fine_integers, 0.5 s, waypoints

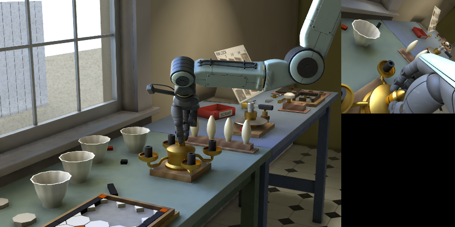R 530 -186 921, 1 0 -100, -25 -97 0, 15, tips 19 39 148, 32 74 150, 7 72 148, -14 52 67. Base. Camera 712 1388 1377, -9 -97 -23, -100 10 0
52951,-18648,92130,-31168,3921,-188,1489,1926,3894,14753,3157,7372,14972,694,7213,14850,-1357,5154,6738,0,0,0

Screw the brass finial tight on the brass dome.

53009,-18660,92207,-30611,7237,-59,46,2234,6547,13753,2820,5668,14320,695,6228,14410,-1353,5074,6790,9,0,2
